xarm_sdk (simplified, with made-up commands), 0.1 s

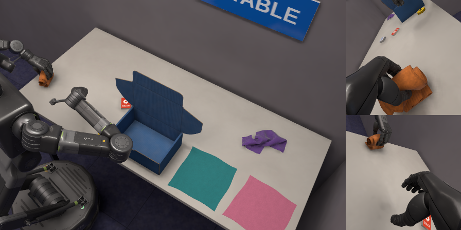R 320 -32 938, 8 11 -99, 58 80 14, 70, tips 15 4 125, 21 89 126, 4 89 125, -13 90 122, -28 91 109. L 335 318 839, 9 -16 -98, -45 87 -18, 17, tips 15 -27 125, 22 -59 126, 4 -59 125, -13 -54 122, -28 -55 109. Base. Camera -155 -1068 2297, 45 39 -81, 69 -72 4
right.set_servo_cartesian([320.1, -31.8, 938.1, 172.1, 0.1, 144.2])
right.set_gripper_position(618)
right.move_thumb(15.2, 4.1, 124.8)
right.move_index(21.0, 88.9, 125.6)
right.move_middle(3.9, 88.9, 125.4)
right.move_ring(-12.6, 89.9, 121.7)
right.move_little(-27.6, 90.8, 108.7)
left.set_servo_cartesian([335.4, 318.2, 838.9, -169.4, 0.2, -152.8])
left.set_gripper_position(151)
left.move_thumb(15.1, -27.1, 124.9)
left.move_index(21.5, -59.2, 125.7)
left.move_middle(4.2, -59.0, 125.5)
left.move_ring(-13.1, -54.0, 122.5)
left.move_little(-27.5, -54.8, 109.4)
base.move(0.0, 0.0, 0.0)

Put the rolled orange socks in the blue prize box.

right.set_servo_cartesian([320.1, -31.8, 938.1, 172.0, 0.1, 144.1])
right.set_gripper_position(621)
right.move_thumb(15.3, 3.9, 124.8)
right.move_index(20.9, 89.9, 125.6)
right.move_middle(3.9, 89.1, 125.4)
right.move_ring(-12.6, 89.8, 121.7)
right.move_little(-27.9, 92.1, 108.6)
left.set_servo_cartesian([335.4, 318.2, 851.3, -169.4, 0.2, -152.8])
left.set_gripper_position(13)
left.move_thumb(15.1, -30.3, 124.4)
left.move_index(21.4, -56.9, 125.0)
left.move_middle(4.2, -57.1, 124.5)
left.move_ring(-12.9, -52.8, 122.0)
left.move_little(-27.4, -54.7, 109.4)
base.move(0.0, 0.1, 0.0)
